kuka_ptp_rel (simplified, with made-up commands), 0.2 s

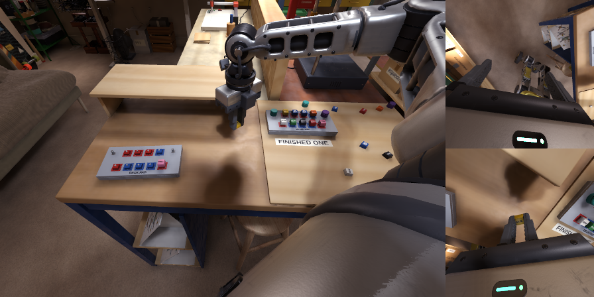R joints 101 64 -109 107 -89 79 38, 421 -309 77, 0 0 -100, 6 -100 0, 17. L joints 154 76 -116 118 -60 115 -118, 291 340 315, 0 0 -100, 30 -96 0, 110. Torso joints 415. Base. Head -34 49. Camera 105 -44 435, 55 -37 -75, -56 -83 0

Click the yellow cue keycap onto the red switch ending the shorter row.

R: PTP_REL {A1 -1.69, A2 -10.07, A3 1.55, A4 -4.10, A5 1.31, A6 -0.28, A7 11.74}
R: GRIP(7.0)
L: PTP_REL {A1 -0.05, A2 0.07, A3 -0.02, A4 0.12, A5 -0.06, A6 -0.07, A7 0.04}
